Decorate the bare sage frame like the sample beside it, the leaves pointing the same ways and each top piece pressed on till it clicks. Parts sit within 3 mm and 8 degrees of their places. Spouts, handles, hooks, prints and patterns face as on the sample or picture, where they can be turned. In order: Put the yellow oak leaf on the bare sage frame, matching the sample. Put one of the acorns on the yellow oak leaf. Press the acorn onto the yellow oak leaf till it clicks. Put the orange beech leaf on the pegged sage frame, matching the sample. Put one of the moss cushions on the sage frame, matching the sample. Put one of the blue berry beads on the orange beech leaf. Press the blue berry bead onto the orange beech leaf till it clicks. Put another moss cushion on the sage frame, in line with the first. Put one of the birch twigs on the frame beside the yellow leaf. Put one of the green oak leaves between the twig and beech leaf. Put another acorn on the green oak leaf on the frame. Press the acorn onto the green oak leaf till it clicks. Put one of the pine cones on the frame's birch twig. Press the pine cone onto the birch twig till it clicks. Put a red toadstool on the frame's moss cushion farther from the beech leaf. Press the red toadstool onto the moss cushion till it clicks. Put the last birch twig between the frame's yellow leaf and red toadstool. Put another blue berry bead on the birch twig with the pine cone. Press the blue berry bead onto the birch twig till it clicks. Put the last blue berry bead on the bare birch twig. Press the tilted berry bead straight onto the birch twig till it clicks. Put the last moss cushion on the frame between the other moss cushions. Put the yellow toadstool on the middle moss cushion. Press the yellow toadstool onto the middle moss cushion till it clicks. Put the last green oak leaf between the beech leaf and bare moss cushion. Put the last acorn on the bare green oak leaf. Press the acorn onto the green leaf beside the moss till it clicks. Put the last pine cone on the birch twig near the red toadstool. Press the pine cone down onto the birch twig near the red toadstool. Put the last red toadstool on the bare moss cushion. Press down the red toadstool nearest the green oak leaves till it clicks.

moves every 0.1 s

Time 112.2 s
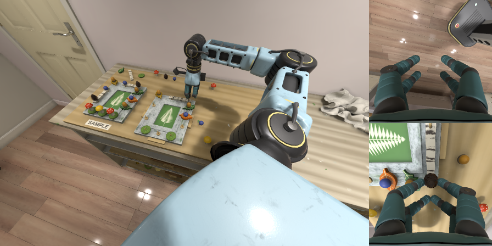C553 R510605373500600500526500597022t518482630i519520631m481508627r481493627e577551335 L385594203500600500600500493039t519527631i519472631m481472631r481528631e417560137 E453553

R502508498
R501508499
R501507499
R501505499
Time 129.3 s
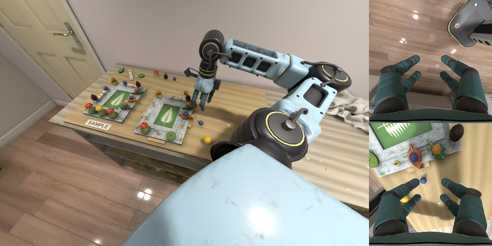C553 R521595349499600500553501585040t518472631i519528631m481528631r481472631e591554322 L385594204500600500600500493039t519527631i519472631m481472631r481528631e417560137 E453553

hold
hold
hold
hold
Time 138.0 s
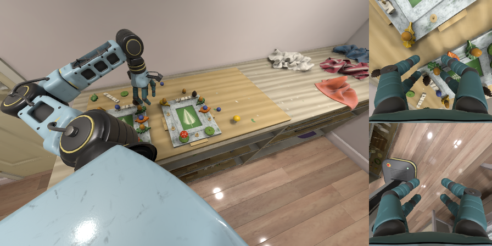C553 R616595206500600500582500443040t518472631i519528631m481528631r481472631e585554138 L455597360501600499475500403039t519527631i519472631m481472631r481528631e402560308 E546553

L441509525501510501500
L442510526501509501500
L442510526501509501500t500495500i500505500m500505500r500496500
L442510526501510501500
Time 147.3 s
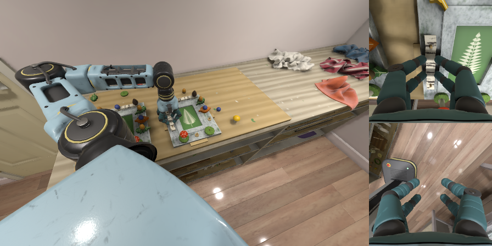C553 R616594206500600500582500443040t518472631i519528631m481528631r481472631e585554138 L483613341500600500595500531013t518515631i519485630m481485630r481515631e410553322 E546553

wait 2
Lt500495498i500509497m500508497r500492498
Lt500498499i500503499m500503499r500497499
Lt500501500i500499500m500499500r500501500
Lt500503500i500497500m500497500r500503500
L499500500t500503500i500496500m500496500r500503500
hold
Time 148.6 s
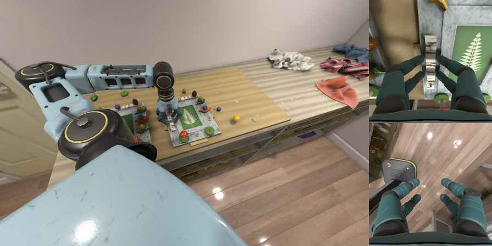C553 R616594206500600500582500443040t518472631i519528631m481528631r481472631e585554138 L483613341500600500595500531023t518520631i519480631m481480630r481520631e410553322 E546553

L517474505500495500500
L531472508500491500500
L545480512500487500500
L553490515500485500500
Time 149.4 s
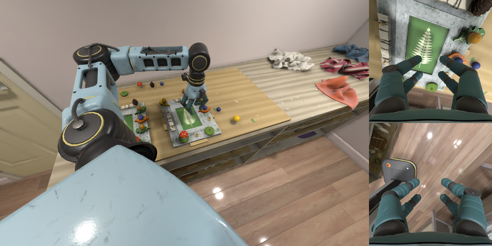C553 R616595206500600500582500443040t518472631i519528631m481528631r481472631e585554137 L514603350499600499581501558033t518525631i519476631m481476631r481524631e438549342 E546553

L560500517501483499500
L559503517501483499500
L557508516501483499500
L554513515501484499500e555501501
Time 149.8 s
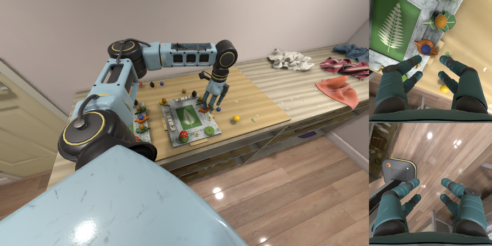C553 R616594206500600500582500443040t518472631i519528631m481528631r481472631e584554137 L535604356499600499567501574033t518525631i519476631m481476631r481524631e459549347 E546553

L544516513501487499500
L532515510501490499500
L517510506501494499500
hold
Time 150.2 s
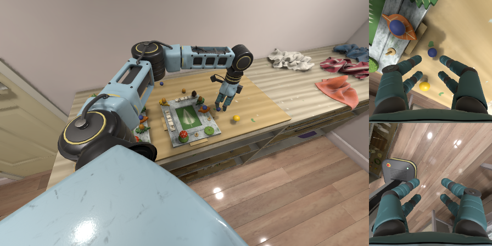C553 R616594206500600500582500443040t518472631i519528631m481528631r481472631e584554137 L548608360499600499557501582033t518525631i519476631m481476631r481524631e473550346 E546553

L500501501
hold
hold
L499514500
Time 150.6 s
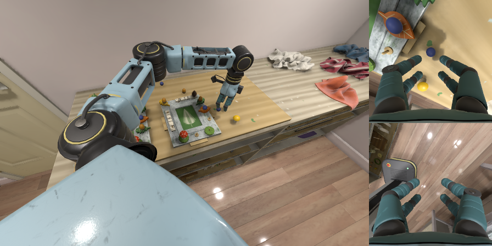C553 R616594206500600500582500443040t518472631i519528631m481528631r481472631e584554137 L549609360500600500556500583033t518525631i519476631m481476631r481524631e474550346 E546553

L498527500
L498529500
L498521500
L499511500
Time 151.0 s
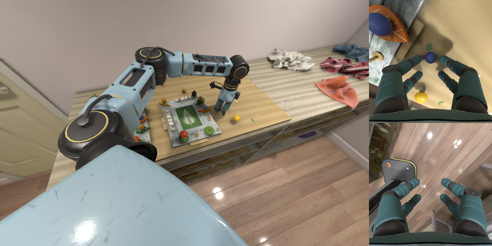C553 R616594206500600500582500443040t518472631i519528631m481528631r481472631e584554137 L549618360500600500556501583033t518525631i519476631m481476631r481524631e474553346 E546553

hold
hold
Lt500496500i500504500m500504500r500495500
hold
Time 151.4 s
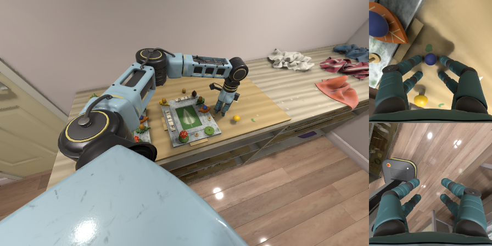C553 R616594206500600500582500443040t518472631i519528631m481528631r481472631e584554137 L549619360500600500556500583032t518524631i519476631m481476631r481524631e474554346 E546553

Lt500496500
Lt500496500i500504500m500504500r500495500
Lt500496500i500504500
Lt500499500i500503500r500496499
Lt500496499i500508498m500507498r500492498
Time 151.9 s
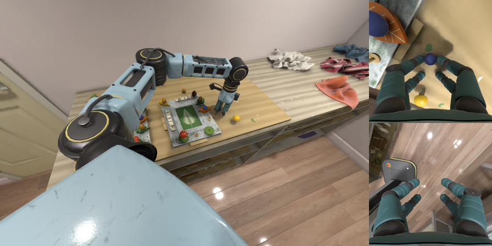C553 R616594206500600500582500443040t518472631i519528631m481528631r481472631e584554137 L549619360500600500556500583021t518519631i519481631m481482630r481518631e474554346 E546553

Lt500493497i500512495m500511496r500488495
L499499500t500492497i500512496m500511496r500489496
L498493500t500491497i500512496m500508497r500492497
L496485501500498500500m500504499
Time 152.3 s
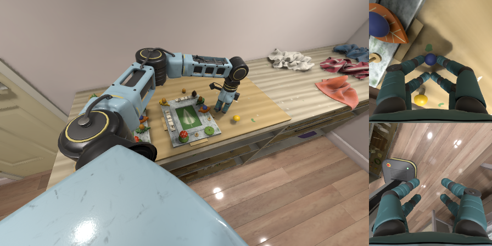C553 R616594206500600500582500443040t518472631i519528631m481528631r481472631e584554137 L548617360500600500556500583019t518517630i519483630m481492627r481507627e474554346 E546553

L488475503500494500500t500492498
L479469506500490500500e481485502
L469469509500485500500
L462472512500482500500t500494498i500511496m500500501r500500501
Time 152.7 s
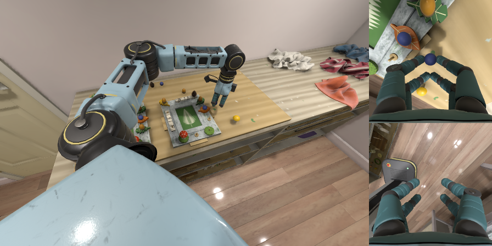C553 R616595206500600500582500443040t518472631i519528631m481528631r481472631e584554137 L541608363500600500544500590019t518517630i519482631m481492627r481507627e467550347 E546553

L459476513500480500500i500510497m500499501r500501501
L457478514500479500500t500495499i500509498m500498501r500502501
L457483513500479500500t500496499i500508498m500498501r500502501
L457489513500479501500i500507498m500497501r500503501
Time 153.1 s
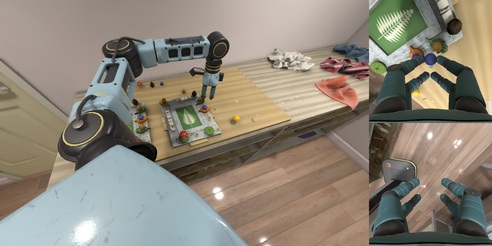C553 R616595206500600500582500443040t518472631i519528631m481528631r481472631e584554137 L526600367501600500520499598019t518518631i519482631m481491628r481508628e454548346 E546553

L457495513499479501500t500497499i500506498m500496501r500504501
L458498514499479501500i500505498m500496501r500504501
L458499513500479500500t500498500i500504499
L458501513500479500500t500496499i500506498m500499500r500501500
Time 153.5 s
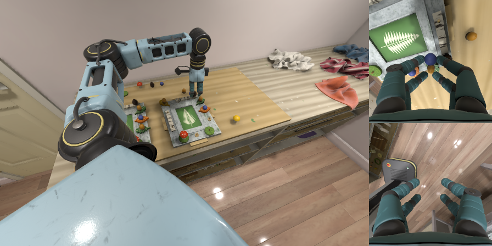C553 R616595206500600500582500443040t518472631i519528631m481528631r481472631e584554137 L511600372501600500494500600020t518518631i519482631m481487629r481512629e442549344 E546553

L459508512500480501500t500495498i500508497m500503499r500497499
L461515512500481501500t500494498
L469518509500485501500i500509497m500504499r500496499
L477515507500488500500t500494498i500510497
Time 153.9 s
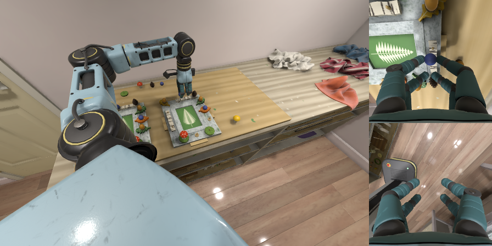C553 R616594206500600500582500443040t518472631i519528631m481528631r481472631e585554137 L499605376500600500473500596019t518518631i519482631m481490628r481509628e432551340 E546553

L487509503
L494504501
Lt500495499i500508498m500499501r500501501
Lm500498501r500502501
Lt500496499i500507498
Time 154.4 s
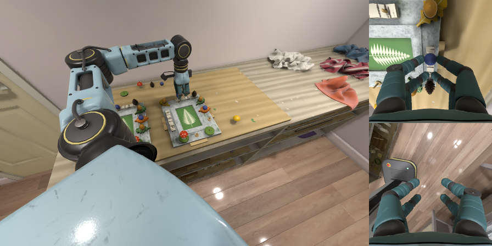C553 R616595206500600500582500443040t518472631i519528631m481528631r481472631e585554137 L496606377500600500469500595019t518518631i519482631m481489629r481509629e430551339 E546553

Lt500497499i500505498m500497501r500503501
L499501499t500498500i500504499m500496501r500504501
L499504498m500496501r500504501
L499507498i500504499
L500508499
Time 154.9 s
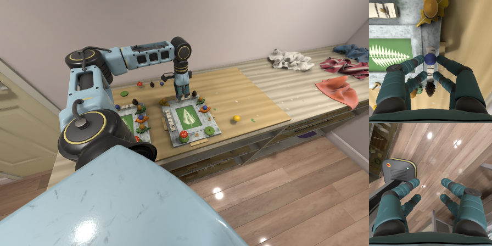C553 R616594206500600500582500443040t518472631i519528631m481528631r481472631e585554137 L496608377500600500469500595020t518518631i519482631m481486630r481513630e430551339 E546553

L500508499
L499507499
L499505499t500498499i500503499m500499500
hold
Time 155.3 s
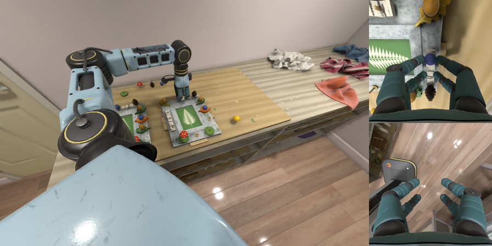C553 R616594206500600500582500443040t518472631i519528631m481528631r481472631e585554137 L496611377500600500469500595020t518518631i519482631m481485630r481513630e430552339 E546553

hold
Lt500497499i500506499m500501500r500499500
Lt500495499i500508498m500504499r500496499
Lt500496499i500507498r500497499
Lt500499500i500502500m500501500r500499500
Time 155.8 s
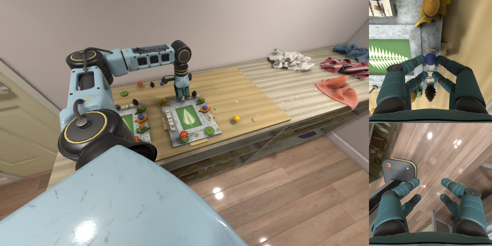C553 R616595206500600500582500443040t518472631i519528631m481528631r481472631e585554137 L496611377500600500469500595020t518518631i519482631m481488629r481511629e430552339 E546553

Lt500501500i500498500m500496501r500503501
Lt500504500i500496500m500494501r500506501
hold
Lm500496500
Lm500497500r500505500
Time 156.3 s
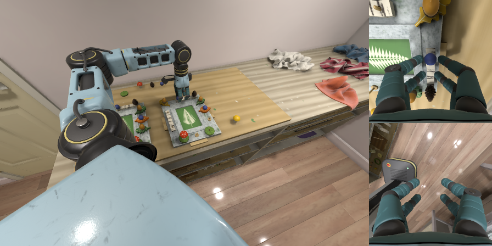C553 R616594206500600500582500443040t518472631i519528631m481528631r481472631e585554137 L496611377500600500469500595027t518522631i519478631m481482630r481516630e430552339 E546553

Lm500497501r500505501
L499498499m500497501
L500490499
L500482500t500495500i500505500m500505500r500496500
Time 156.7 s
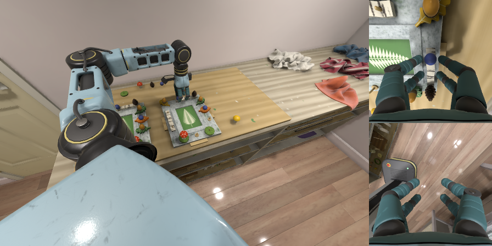C553 R616594206500600500582500443040t518472631i519528631m481528631r481472631e585554137 L496610377500600500469500595028t518522631i519478631m481479631r481520631e430552339 E546553

L500483500m500505500
Lt500495500i500505500m500505500r500495500
Lt500495500i500505500m500505500r500496500
Lt500495500i500505500m500505500r500496500
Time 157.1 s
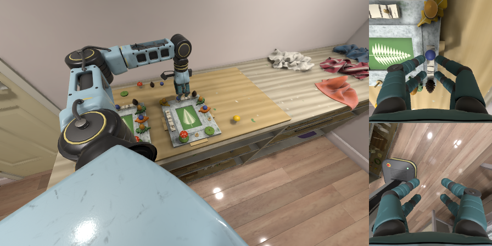C553 R616595206500600500582500443040t518472631i519528631m481528631r481472631e585554137 L497606377500600500469500595017t518516631i519483631m481485631r481516631e430551339 E546553

Lt500495500i500505500m500505500r500496500
Lt500495500i500505500m500505500r500496500
Lt500495500i500505500m500505500r500496500
Lt500495500i500505500m500505500r500496500
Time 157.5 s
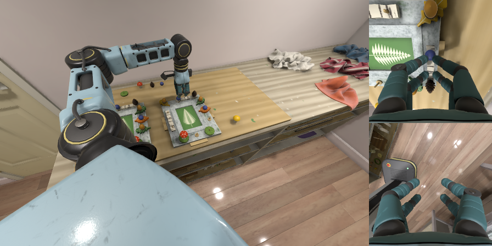C553 R616594206500600500582500443040t518472631i519528631m481528631r481472631e585554137 L497606377500600500469500595005t518510631i519489631m481490631r481511631e430551339 E546553

Lt500495500i500505500m500505500r500496500
L499500499t500496500i500505500m500504500r500496500
L499504499t500497499i500504498m500504498r500496499
L499508499t500494497i500510496m500509496r500491497
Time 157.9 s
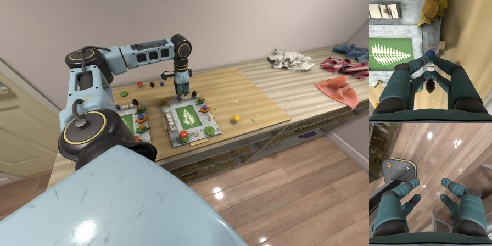C553 R616594206500600500582500443040t518472631i519528631m481528631r481472631e585554137 L496606377500600500469500595000t518506632i519492632m481494631r481508631e430551339 E546553

L499511499t500496498i500507497m500506498r500495498
L500513499t500493497i500511495m500510496r500491496
L500513500t500490496i500514494m500513494r500487494
hold
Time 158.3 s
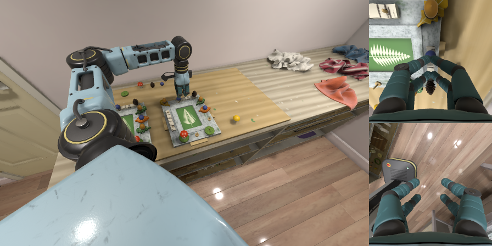C553 R616595206500600501582500443040t518472631i519528631m481528631r481472631e585554138 L497607378500600501469499595000t518507631i519493631m481495631r481507631e431552340 E546553

Li500514494
L499513500
hold
L499511500t500490496r500488494
L499505500t500497498i500506496m500505496r500495496
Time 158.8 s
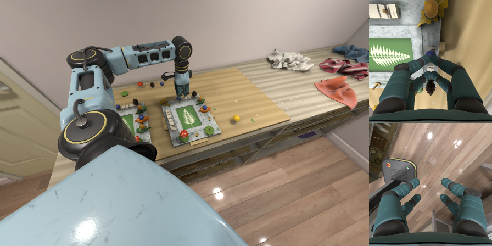C553 R616595206500600501582500443040t518472631i519528631m481528631r481472631e585554139 L497607378499600500469499595000t518507631i519493631m481496631r481507631e431552340 E546553

L499497501t500509500i500493499m500491499r500508499
L496489505t500517500i500483500m500481500r500516500
L491483512500501499500t500517501i500482501m500481501r500517501
L483483523500502499500i500487501
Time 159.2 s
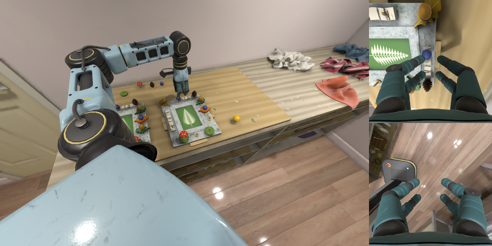C554 R616594206500600500582500443040t518472631i519528631m481528631r481472631e585554137 L495603379500600500469500595026t518522631i519479631m481480631r481521631e430551339 E546553

L475488534500503499500e502495500
L470497544500504500500r500502500e505495501
L467505549501504500500
L466509551501504500500
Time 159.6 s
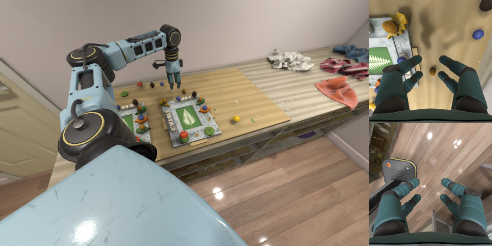C553 R616595206500600500582500443040t518472631i519528631m481528631r481472631e585554137 L485603395501600499474501597032t518524631i519476631m481476631r481524631e432550339 E546553

L465510551501505500500
L466510550501505501500
L467510547502504501500
L473511539502503501500
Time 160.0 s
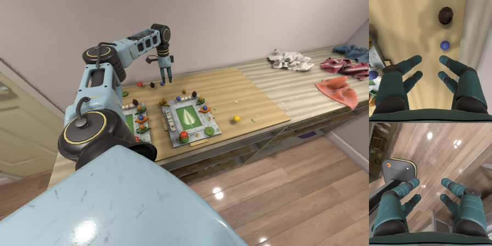C553 R616595206500600500582500443040t518472631i519528631m481528631r481472631e585554137 L473607413501600499479502598032t518524631i519476631m481475631r481524631e440551343 E546553

L480511530502503501500
L489508517
hold
hold
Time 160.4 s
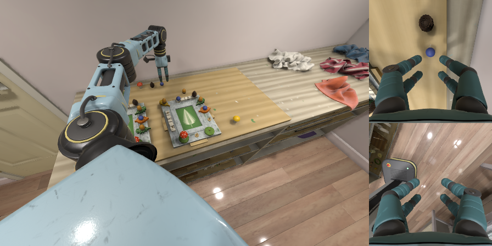C554 R616595206500600500582500443040t518472631i519528631m481528631r481472631e584554137 L469610419500600499481500598032t518524631i519476631m481475631r481524631e448552345 E546553

hold
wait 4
L500499499
hold
hold
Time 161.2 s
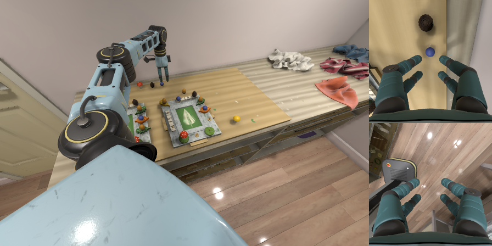C553 R616595206500600500582500443040t518472631i519528631m481528631r481472631e585554137 L469609419500600500481500598032t518524631i519476631m481475631r481524631e448552345 E546553

L500513498
L500526498
L499529498
L499521499
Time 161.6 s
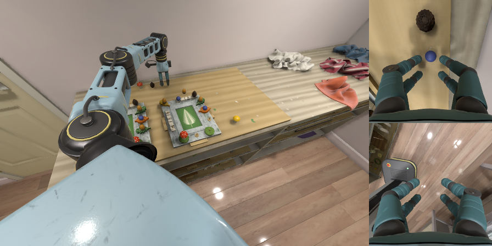C554 R616595206500600500582500443040t518472631i519528631m481528631r481472631e585554137 L469617418499600500481500598032t518524631i519476631m481475631r481524631e448555345 E546553

L499510499
hold
hold
Lt500495500i500505500m500505500r500495500
hold
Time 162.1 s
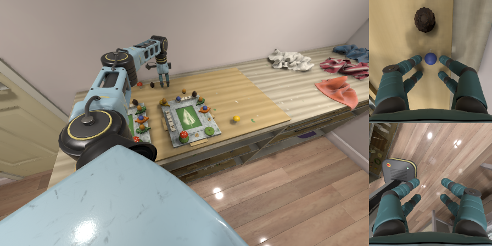C553 R616595206500600500582500443040t518472631i519528631m481528631r481472631e584554137 L469619419500600500481500598031t518523631i519476631m481476631r481524631e448556345 E546553

Lt500495500m500505500
Lt500498500i500502500m500502500
Lt500496499i500505499m500506499r500495499
Lt500493498i500511497m500511497r500490497
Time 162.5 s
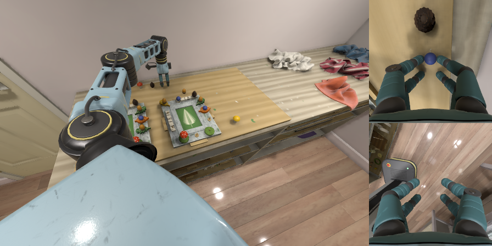C553 R616595206500600500582500443040t518472631i519528631m481528631r481472631e584554137 L469619419500600500481500598022t518519631i519481631m481481631r481519631e448556345 E546553

L500498498t500491497i500514495m500514495r500487495
L500492497m500510496r500490496
L501484495500499499500t500492498m500506498r500493498
Re502500500 L503475486500497499500t500493498i500511497m500501500r500498500e479487495
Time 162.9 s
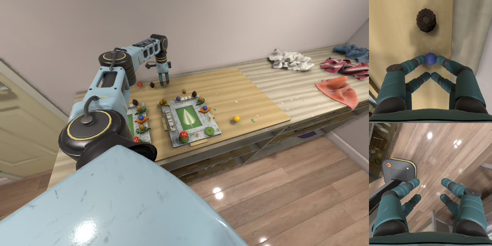C554 R616595206500600500582500443040t518472631i519528631m481528631r481472631e584554137 L469617418500600500481500598018t518517630i519483630m481493627r481508627e447555345 E546553

L505470474500494500500t500494498i500510497m500499501r500501501
L508472458500491500500t500495499i500508498m500497502r500503502
L511477446499488500500t500496499i500506498m500496502r500505502
L513481439499486500500t500497500i500505499m500495502r500505502
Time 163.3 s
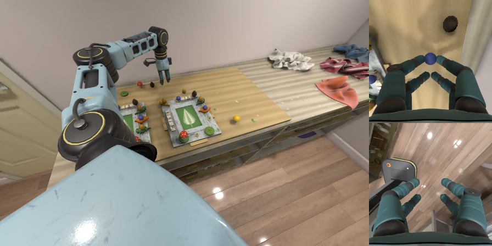C553 R616594206500600500582500443040t518472631i519528631m481528631r481472631e585554137 L472607406500600501471499596019t518517631i519482631m481491629r481509628e432551340 E546553

L513484437499485500500t500498499i500504499m500495501r500505501
L514485437499485499500i500503499m500495501r500504501
L514485437499486499500t500498499i500503499r500504501
L514488436498486499500r500502501
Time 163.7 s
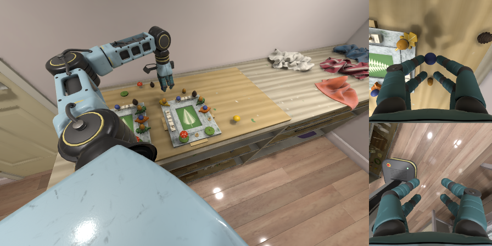C553 R616595206500600500582500443040t518472631i519528631m481528631r481472631e585554137 L477602384500600502455498589020t518517631i519482631m481486630r481514630e420551332 E546553

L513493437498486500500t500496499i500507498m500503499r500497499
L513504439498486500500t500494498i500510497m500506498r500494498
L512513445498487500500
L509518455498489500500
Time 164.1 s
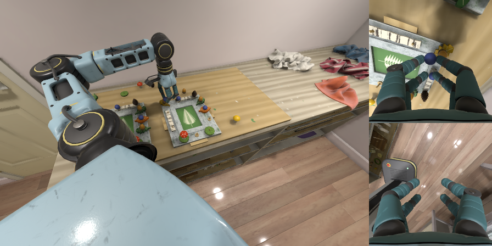C553 R616595206500600500582500443040t518472631i519528631m481528631r481472631e585554138 L482602363500600501440499580018t518517631i519482631m481489629r481511629e414552327 E546553

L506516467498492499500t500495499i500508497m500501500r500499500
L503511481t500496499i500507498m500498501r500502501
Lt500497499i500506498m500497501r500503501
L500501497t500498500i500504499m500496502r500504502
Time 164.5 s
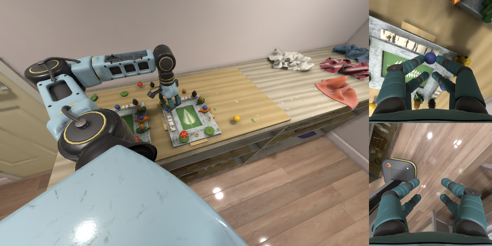C553 R616595206500600500582500443040t518472631i519528631m481528631r481472631e585554138 L484606355500600500435500576018t518516631i519483631m481489629r481511629e413552325 E546553

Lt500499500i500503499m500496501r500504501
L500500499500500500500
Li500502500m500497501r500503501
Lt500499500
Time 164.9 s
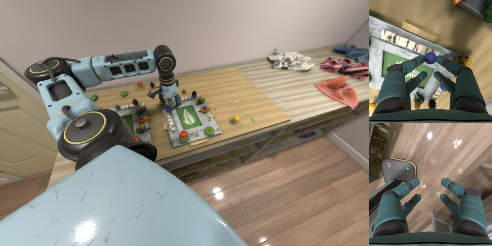C553 R616595206500600500582500443040t518472631i519528631m481528631r481472631e585554138 L484606354500600500435500576018t518517631i519483631m481485630r481515630e413552326 E546553

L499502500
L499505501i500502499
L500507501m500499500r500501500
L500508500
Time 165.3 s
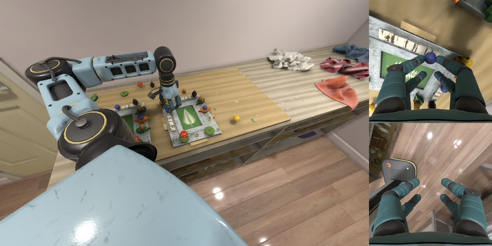C553 R616595206500600500582500443040t518472631i519528631m481528631r481472631e585554138 L484608355500600500435500576019t518518631i519482631m481484631r481516631e413552326 E546553

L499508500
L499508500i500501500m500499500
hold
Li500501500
